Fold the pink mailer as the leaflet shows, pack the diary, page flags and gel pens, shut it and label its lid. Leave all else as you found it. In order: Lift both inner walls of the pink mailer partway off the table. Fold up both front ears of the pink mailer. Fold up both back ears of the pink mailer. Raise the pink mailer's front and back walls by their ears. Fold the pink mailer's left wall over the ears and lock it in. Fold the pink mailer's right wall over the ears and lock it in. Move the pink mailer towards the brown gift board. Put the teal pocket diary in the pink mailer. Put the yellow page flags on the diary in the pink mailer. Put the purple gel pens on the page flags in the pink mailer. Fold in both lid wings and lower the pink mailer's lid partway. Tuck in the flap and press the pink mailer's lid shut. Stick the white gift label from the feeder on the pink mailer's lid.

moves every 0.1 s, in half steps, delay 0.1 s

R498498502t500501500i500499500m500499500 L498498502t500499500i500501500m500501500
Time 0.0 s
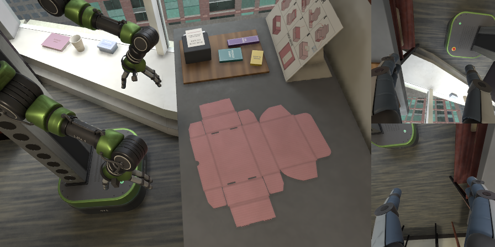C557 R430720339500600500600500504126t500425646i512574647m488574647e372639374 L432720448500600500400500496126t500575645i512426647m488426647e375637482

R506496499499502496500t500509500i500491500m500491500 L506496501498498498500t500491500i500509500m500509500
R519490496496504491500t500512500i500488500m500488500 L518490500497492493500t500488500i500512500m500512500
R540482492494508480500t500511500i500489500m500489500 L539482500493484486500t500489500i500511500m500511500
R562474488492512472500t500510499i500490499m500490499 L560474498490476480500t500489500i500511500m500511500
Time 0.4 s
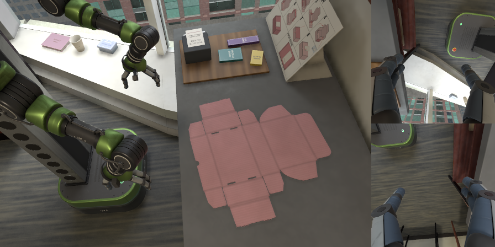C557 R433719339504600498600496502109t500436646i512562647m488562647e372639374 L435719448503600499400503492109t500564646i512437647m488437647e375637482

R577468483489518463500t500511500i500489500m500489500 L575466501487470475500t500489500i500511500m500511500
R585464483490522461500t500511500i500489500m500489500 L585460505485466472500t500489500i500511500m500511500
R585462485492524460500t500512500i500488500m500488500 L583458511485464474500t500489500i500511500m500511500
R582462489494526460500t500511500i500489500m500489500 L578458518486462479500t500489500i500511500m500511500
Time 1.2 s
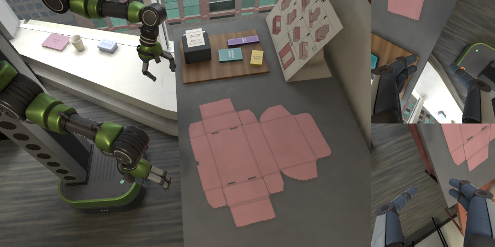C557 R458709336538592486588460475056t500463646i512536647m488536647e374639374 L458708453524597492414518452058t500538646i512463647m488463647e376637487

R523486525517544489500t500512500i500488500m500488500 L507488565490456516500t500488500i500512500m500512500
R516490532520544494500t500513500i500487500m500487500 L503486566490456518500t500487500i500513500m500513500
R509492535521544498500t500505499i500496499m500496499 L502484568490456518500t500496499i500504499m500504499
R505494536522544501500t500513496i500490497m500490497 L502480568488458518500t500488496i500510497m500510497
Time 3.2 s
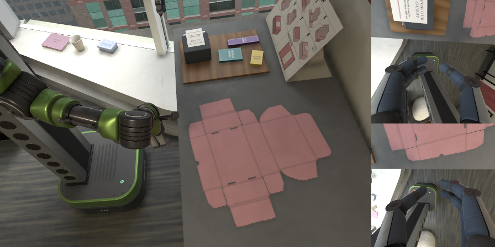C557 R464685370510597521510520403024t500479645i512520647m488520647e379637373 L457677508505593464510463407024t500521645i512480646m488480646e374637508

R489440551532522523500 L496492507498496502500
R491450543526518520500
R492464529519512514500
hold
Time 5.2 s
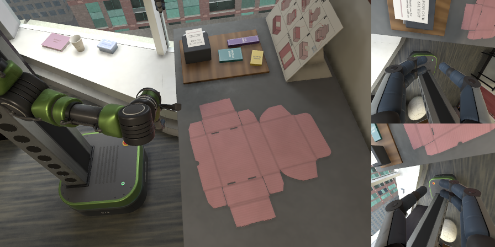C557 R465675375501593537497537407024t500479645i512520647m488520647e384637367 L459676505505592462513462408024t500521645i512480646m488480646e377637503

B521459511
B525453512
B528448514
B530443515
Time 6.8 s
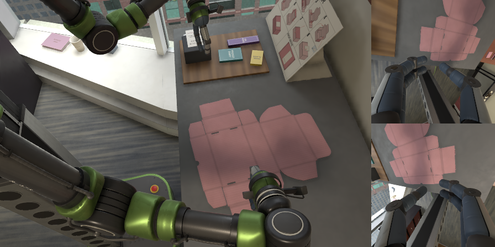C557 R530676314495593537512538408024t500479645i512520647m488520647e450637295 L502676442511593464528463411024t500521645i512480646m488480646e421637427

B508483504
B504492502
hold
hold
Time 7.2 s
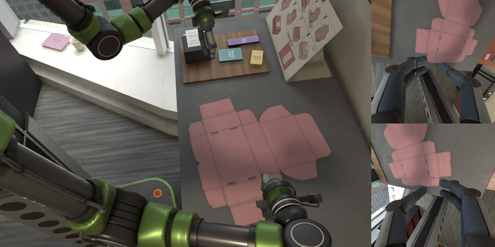C557 R533676311494593537512538408024t500479645i512520647m488520647e453637292 L505676439511593464528463412024t500521645i512480646m488480646e423637424

hold
hold
hold
hold
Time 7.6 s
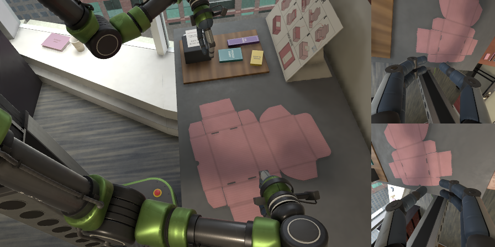C557 R533676312495593537512537408024t500479645i512520647m488520647e453637292 L504676440511593464528462412024t500521645i512480646m488480646e423637424

hold
hold
hold
hold
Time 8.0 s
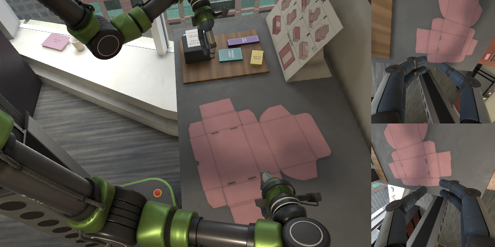C557 R533676312495593537512537408024t500479645i512520647m488520647e453637292 L504676439511593464528462412024t500521645i512480646m488480646e423637424

hold
hold
hold
R498502500 L498502500
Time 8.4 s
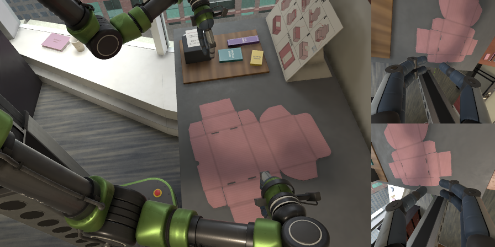C557 R533676312495593537512537408024t500479645i512520647m488520647e453637292 L504676440511593464528462412024t500521645i512480646m488480646e423637424

R498510500e502512500 L498510500e502512500
R496524499e502524500 L496524499e502524500
R496538499e502540500 L496538499e502540500
R498550500e502548500 L498550500e502548500
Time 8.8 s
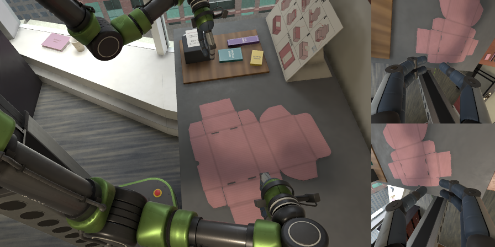C557 R533680312495593537512537408024t500479645i512520647m488520647e453640292 L504680439511593464528462412024t500521645i512480646m488480646e423640424

R498562500e502554500 L498562500e502554500
R498564500e502556500 L498564500e502556500
R498564500e502556500 L498564500e502556500
R498558500e502556500 L498558500e502556500
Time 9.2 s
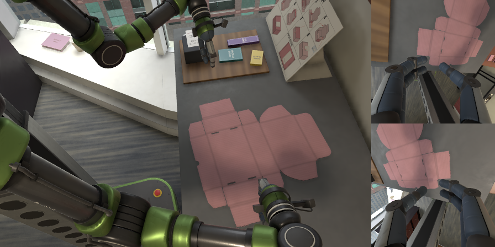C557 R533689312494593537512537408024t500479645i512520647m488520647e453649292 L504689439511593464528462412024t500521645i512480646m488480646e423649424

R498556500e502556500 L498556500e502556500
R498552500e504556501 L498552500e504556501
R498554500e504556501 L498554500e502556500
R498554500e502556500 L498556500e502556500
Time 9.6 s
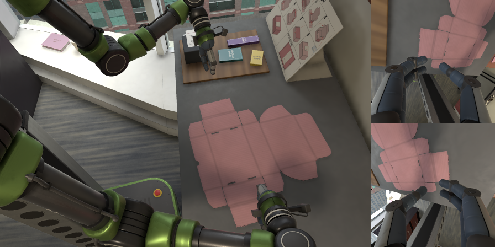C557 R533698312495593537512537408024t500479645i512520647m488520647e453658292 L504698439511593464528462412024t500521645i512480646m488480646e423658424

R498554500e502556500 L498554500e502556500
R498554500e502556500 L498554500e502556500
R498554500e502556500 L498554500e502556500
R498554500e502556500 L498554500e502556500
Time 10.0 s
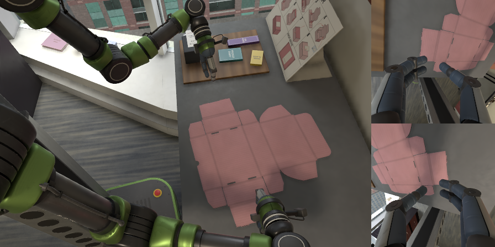C557 R533708312495593537512537408024t500479645i512520647m488520647e453667292 L504709439511593464528462412024t500521645i512480646m488480646e423667424

R498556500e502556500 L498556500e502556500
R498556500e502556500 L498556500e502556500
R498554500e502556500 L498554500e502556500
R498554500e502556500 L498554500e502556500
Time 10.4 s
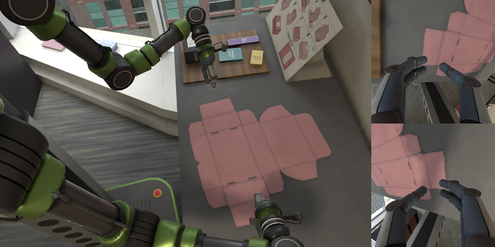C557 R533718312495593537512537408024t500479645i512520647m488520647e453676292 L504718439511593464528462412024t500521645i512480646m488480646e423676424

R498554500e502556500 L498554500e502556500
R498548500e504556501 L498548500e502556500
R498538500e504552499 L498538500e504552503
R498524500e504536499 L498524500e504536503
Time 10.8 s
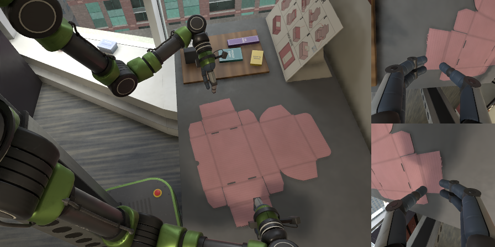C557 R533725312495593537512537408024t500479645i512520647m488520647e453685292 L504725439511593464528462412024t500521645i512480646m488480646e423685424

hold
hold
R498502500
hold
hold
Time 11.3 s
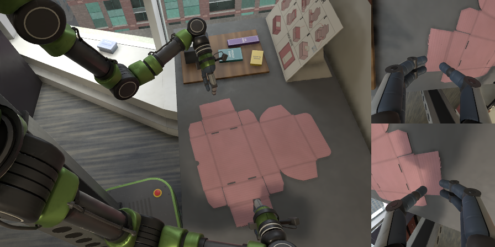C557 R533726312495593537512537408024t500479645i512520647m488520647e453688292 L504726439511593464528462412024t500521645i512480646m488480646e423688424

hold
R500510500502500500500 L500512498498500500500
R500524500 L503524496
R502540500506500499500 L505540495494500499500
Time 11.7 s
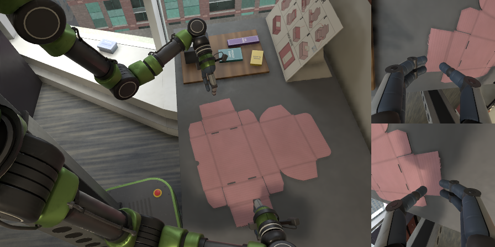C557 R533728312494592538512538408024t500479645i512520647m488520647e454688292 L504728439511592464528462412024t500521645i512480646m488480646e423688424

R502550498506500499500 L508548493495500497500
R502552498508500500500 L506552493493500496500
R502548498 L505548495495500497500
R502538500506502499500 L503540496
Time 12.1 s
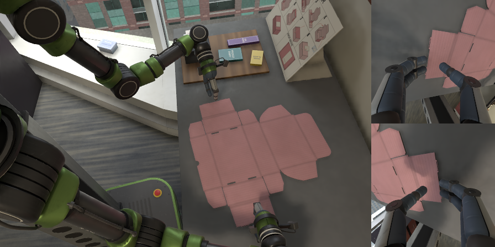C557 R534736312494591541512542410024t500479645i512520647m488520647e455687291 L506736438513591460528458413024t500521645i512480646m488480646e424687424

R500530500 L500530498496500499500
R498522502 L498524498
R498518502502500500500 L498518498
R498512502 L498512498
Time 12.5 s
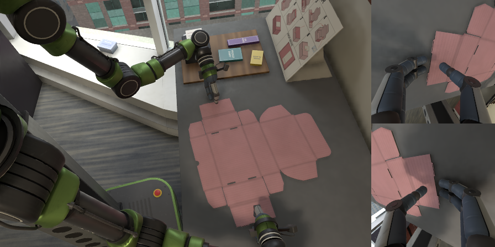C557 R534739312495590543512543411022t500479645i512519646m488519646e455687291 L506740438513590459528457414023t500521645i512481646m488481646e425687425

R498512502 L498510498i500499501m500499501
L498508498498500500500
Li500497502m500497502
Ri500504502m500504502
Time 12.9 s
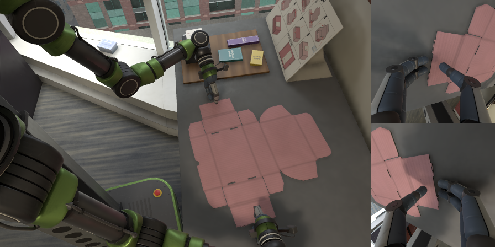C557 R534740312495590543512543411020t500479645i512517645m488517645e456687290 L506740438513590459527457414021t500521645i512483645m488483645e425687425

Rm500505502 L499508496i500496502m500495502
R496506507i500505502m500506502 L499506494i500495502m500495502
R495500513i500506502 L501500488i500494502m500494502
R494498519i500506503m500507503 L502498482
R493500523i500506502 L503500476i500494502m500494502
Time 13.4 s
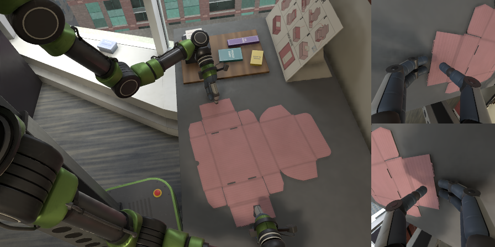C557 R534739313495590543512543411023t500479645i512519646m488519646e455687291 L506740437513590459528457414023t500521645i512481646m488481646e425687425

R491500523504500501500i500505502 L503498476496500499500m500495502
R492498521510500502500 L500496480490500498500
R493492515518502502500 L499490487483498494500
R494484509526502503500 L497482493473498492500i500498501m500498501
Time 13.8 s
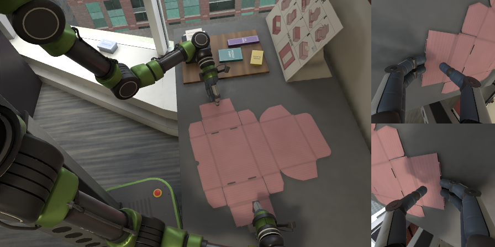C557 R534738316494589546511546412027t500479645i512523648m488523648e454687291 L507739435514588456527453416027t500521645i512477648m488477648e424687424

R494476507530504504500i500499500m500500501 L497474495471496490500i500501500
R494466509526506503500i500497499m500497500 L498464491477494493500i500503499m500503500
R493458515518506502500i500495498m500493499 L500456482487494495500i500505498m500507499
R490454527508502500500i500492497m500490497 L502452470496498499500i500507498m500510498
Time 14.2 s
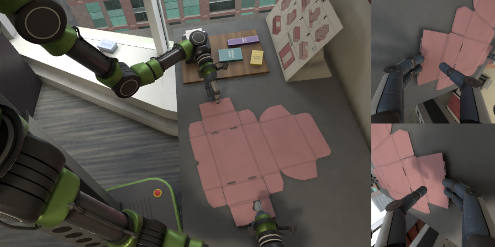C557 R533734317494582557508557419031t500479645i512523648m488532650e454687290 L507734434519582446527443423031t500521645i512478647m488468650e424687425

R488454538496498499500i500497499m500485497 L505454458506502501500i500503499m500515496
R485458552482494498500m500480496 L510460445519506506500i500501500m500521495
R483466564470492498500m500475494 L512470435529510510500m500525494
R480478574464490497500m500470493 L514482425534512511500m500530494
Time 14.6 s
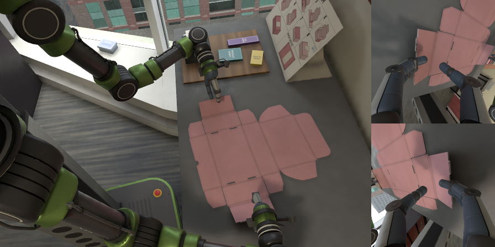C557 R532726322494587549511550414033t500479645i512520646m488539649e452688293 L508726428515587454527451417034t500521645i512480647m488460649e423688421

R479492579464488497500m500466492 L513494419534512511500m500535493
R478508585468488495500m500465492 L514508413529512508500m500536492
R483520572478492497500m500476494 L513522427520508504500m500527494
R491512543m500501502 L508514461508504500500m500501501
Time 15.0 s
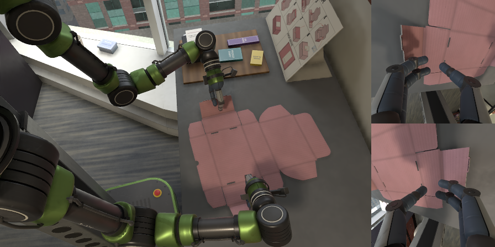C557 R529726334494595530518531407016t500479645i512519646m488505641e450689298 L511727416507595470523469408016t500521645i512481646m488495641e424689416

R495510505500502498500m500513505 L496510497498498498500m500488505
R499514473510506500500m500516506 L488516528489492496500m500484505
R505528458516510501500 L487530540485490495500m500488503
R506544460518510502500 L492546539483490494500
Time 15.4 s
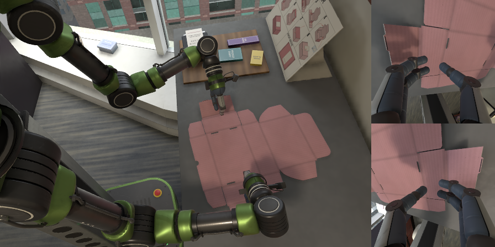C557 R529729332494594533516533407022t500479645i512519646m488518646e449689298 L510729418509594468525466409022t500521645i512481647m488483646e422689416

R505556477516508503500 L495556523486492497500
R502554492508506502500 L499552506492494498500
R499538506500502500500 L502536492500496500500
R495516513494500499500 L501514484506500501500
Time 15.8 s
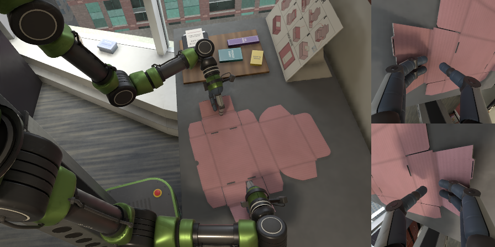C557 R530737330494592539512539409023t500479645i512519646m488519647e449689296 L510737420511592463528461412023t500521645i512481647m488480646e422689417

R492492519488496498500 L500490480514504503500i500499500
R493472523480494496500i500501500 L501470476522508505500
R492456529471490494500 L504456470529510508500
R491450535465490493500 L505450464535510509500
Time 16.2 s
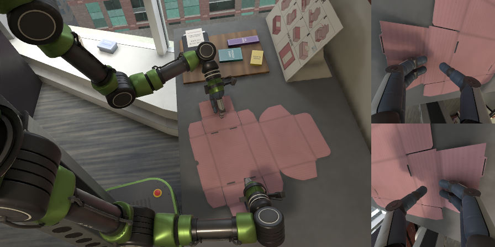C557 R529734334496596527517528405023t500479645i512520646m488519647e448690298 L511734416507596474525473407024t500521645i512480647m488480646e422690415

R490450539463490492500 L506450462537508510500
R488456536464494495500 L506456462533506507500
R494470517482498498500 L501472484518502504500
R501490484506502501500 L494492517492498498500
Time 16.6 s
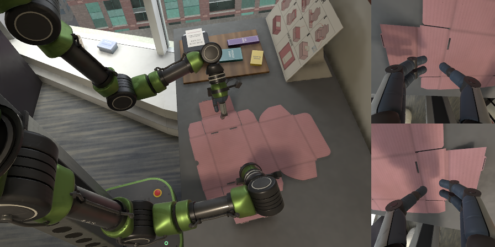C557 R528728338498599511520511403023t500479645i512520646m488519647e449689302 L512728412503599489523489403024t500521645i512480647m488480646e424689412

R508514453529506506500 L488514547471494494500
R511532437542508507500 L485532562459492489500
R511540439543508507500 L486540558459492489500
R510540451538508506500 L488540549463494490500
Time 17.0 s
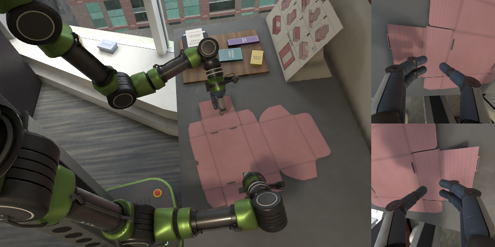C557 R530731331495596529516529406023t500479645i512520646m488519647e449689298 L510731420507596472525471408024t500521645i512480647m488480646e422689416

R507532465528506504500 L493532535473494492500
hold
hold
hold
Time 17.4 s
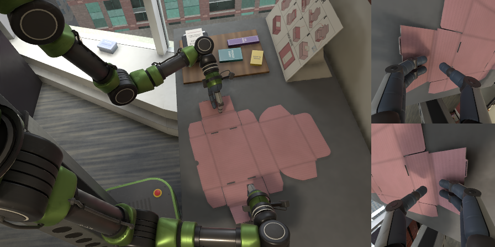C557 R531735327494591540513541410023t500479645i512520646m488519647e450689295 L509735424512591461527459413024t500521645i512480647m488480646e422689419

hold
R496488499 L496488499
R496476499 L496476501
R496458499500502500500 L495458503500498500500
